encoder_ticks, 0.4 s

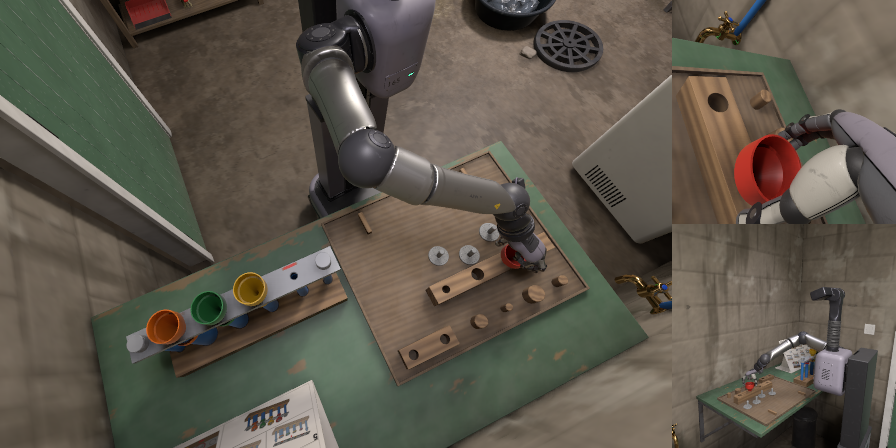R joints 105 19 58 89 -111 -40 64, 573 40 99, 0 0 -100, 93 37 0, 70, tips 13 -2 105, 20 80 105, 5 80 105, -8 34 55. Torso joints 812. Base. Camera 574 -400 869, -33 15 -93, 49 87 -3
3237,2267,2704,3057,785,1593,2779,70,13,-2,105,20,80,105,5,80,105,-8,34,55,812,0,0,2048

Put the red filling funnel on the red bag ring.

3237,2267,2704,3058,785,1593,2779,54,13,6,105,20,71,105,5,71,105,-8,34,55,812,0,0,2048
